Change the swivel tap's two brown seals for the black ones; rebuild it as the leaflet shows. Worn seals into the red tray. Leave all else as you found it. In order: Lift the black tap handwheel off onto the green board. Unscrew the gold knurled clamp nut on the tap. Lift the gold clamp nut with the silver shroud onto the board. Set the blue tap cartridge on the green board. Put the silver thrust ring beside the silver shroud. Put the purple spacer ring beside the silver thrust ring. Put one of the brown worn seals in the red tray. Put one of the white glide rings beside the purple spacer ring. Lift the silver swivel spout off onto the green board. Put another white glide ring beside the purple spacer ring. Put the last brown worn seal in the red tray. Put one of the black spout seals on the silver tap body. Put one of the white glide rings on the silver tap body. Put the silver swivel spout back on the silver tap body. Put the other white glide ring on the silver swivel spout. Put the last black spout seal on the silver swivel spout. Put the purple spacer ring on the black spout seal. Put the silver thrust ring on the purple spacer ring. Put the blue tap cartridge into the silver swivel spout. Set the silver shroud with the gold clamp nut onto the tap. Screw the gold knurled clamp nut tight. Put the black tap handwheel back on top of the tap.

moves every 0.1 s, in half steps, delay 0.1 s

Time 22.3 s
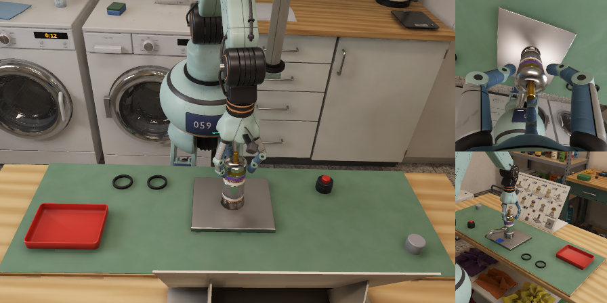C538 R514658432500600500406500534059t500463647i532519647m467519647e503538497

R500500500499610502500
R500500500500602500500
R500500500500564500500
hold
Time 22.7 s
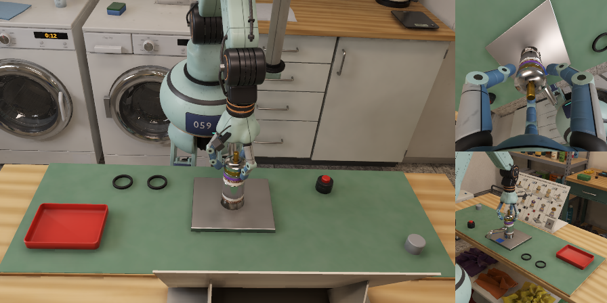C538 R514658432500600500456500590059t500463647i532519647m467519647e503538497

hold
R500500500500500500500
hold
Rt500505500i495497500m504497500
hold
Rt500505500m504497500
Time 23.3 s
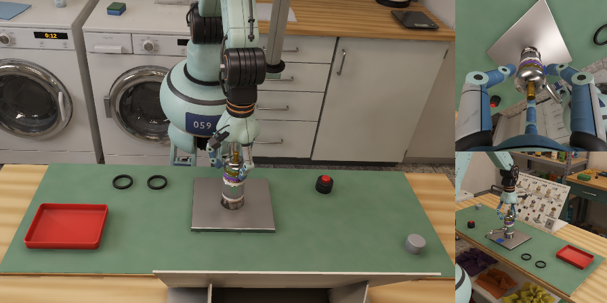C538 R514658432500600500460500592058t500463647i532518647m468519647e503538497

R500500500500498500500t500505500i495497500m504498500
R500500500500490500500t500505500i495497500m504498500
R500500500500452500500t500501500i499499500m501500500
R500500500500412500500t500506498i493495497m508496497
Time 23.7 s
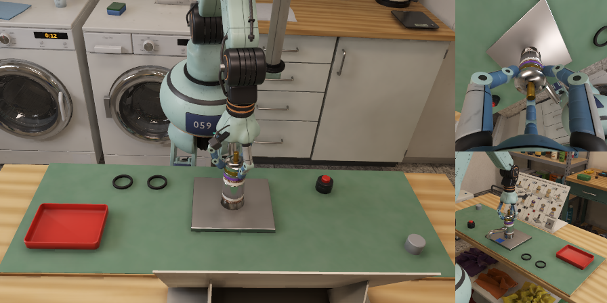C538 R514658432500600500457500590048t500468647i527516647m472516647e503538497

R500500500500396500500t500512495i486491493m516492494
R500500500503392499500t500517493i480488490m520489491
R499498502503390499500t500516494i481488491
R499498502500390500500
